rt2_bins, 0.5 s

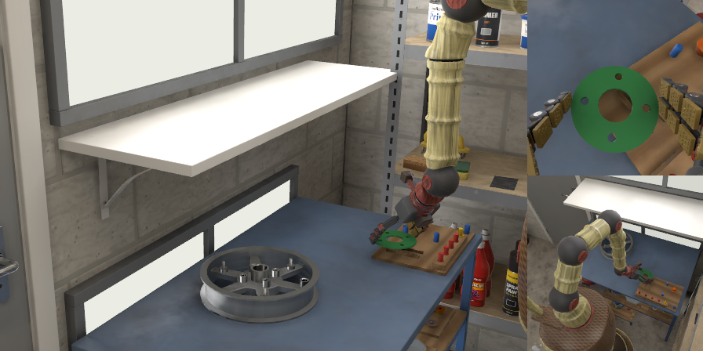R 520 -236 72, 45 -46 -76, -66 -75 7, 113. Base. Camera 172 1495 819, 36 -87 -32, -92 -39 2

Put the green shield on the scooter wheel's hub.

0 184 200 146 128 127 142 54 128 128 128
